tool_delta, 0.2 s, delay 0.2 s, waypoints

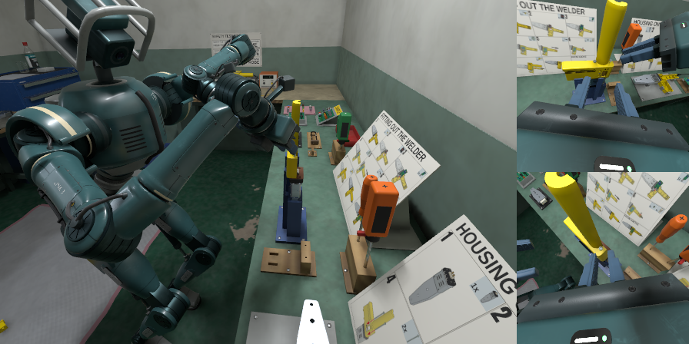R 61 252 548, 47 71 53, 75 -1 -66, 19. L -18 235 650, 77 50 -41, -47 0 -88, 44. Base. Camera 552, -1 50 87, 100 3 0

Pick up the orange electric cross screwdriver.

R499518480492499509507 L500500500 B500500500
